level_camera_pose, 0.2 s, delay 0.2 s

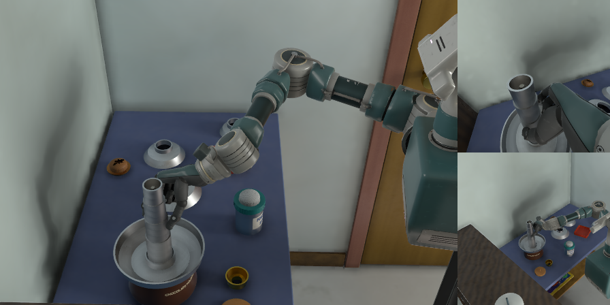R -150 837 826, -40 73 -56, -82 0 58, 34, tips 14 12 124, 14 76 125, 6 45 63, -10 42 56, -22 42 51. Base. Camera 1051, 0 63 78, 100 0 0
R462709456460573444418500558034t500500500i500500500m500500500r500500500l500500500 B500500500

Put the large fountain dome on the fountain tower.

R467706465460573444418500558051t501490500i501515500m500499509r500498507l501498505
